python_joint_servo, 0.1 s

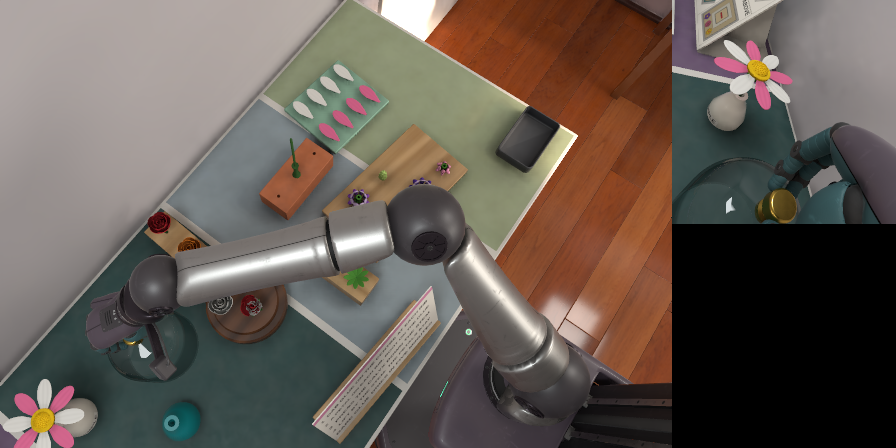R joints 4 52 53 68 -34 41 -10, 636 329 176, 1 0 -100, 61 79 1, 22, tips 15 27 124, 24 64 125, 6 64 125, -10 43 55, -22 42 51. Torso joints 674. Base. Camera 314 212 1076, 17 -25 -95, -82 -58 1
arm.servo_j([0.061, 0.907, 0.926, 1.181, -0.591, 0.717, -0.178])
arm.gripper.move(0.022)
arm.move_thumb(0.015, 0.027, 0.124)
arm.move_index(0.024, 0.064, 0.125)
arm.move_middle(0.006, 0.064, 0.125)
arm.move_ring(-0.010, 0.043, 0.055)
arm.move_little(-0.022, 0.042, 0.051)
torso.move(0.674)
base.move(0.000, 0.000, 0.000)

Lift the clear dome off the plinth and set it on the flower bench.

arm.servo_j([0.061, 0.897, 0.931, 1.169, -0.584, 0.736, -0.181])
arm.gripper.move(0.029)
arm.move_thumb(0.015, 0.023, 0.124)
arm.move_index(0.023, 0.069, 0.125)
arm.move_middle(0.006, 0.069, 0.125)
arm.move_little(-0.021, 0.042, 0.051)
